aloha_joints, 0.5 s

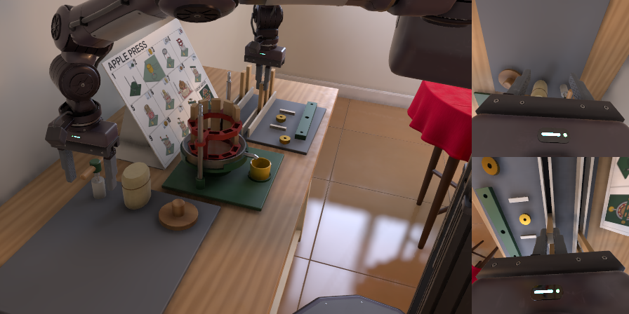R joints 89 51 -124 82 -56 4 29, 496 -352 115, 0 0 -100, 100 6 0, 12. L joints 90 30 -124 57 -60 18 42, 602 300 154, 0 0 -100, 99 17 0, 74. Torso joints 824. Base. Camera 99 827 663, 31 -78 -55, -92 -40 5
[1.575, 0.516, -2.170, 0.991, -1.048, 0.312, 0.727, 0.67, 1.554, 0.885, -2.158, 1.425, -0.973, 0.067, 0.510, 0.11, 0.824, 0.000, 0.000, 0.000]

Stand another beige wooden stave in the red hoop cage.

[1.575, 0.517, -2.170, 0.993, -1.047, 0.311, 0.728, 0.67, 1.591, 0.906, -2.147, 1.459, -1.014, 0.068, 0.513, 0.08, 0.824, 0.000, 0.000, 0.000]
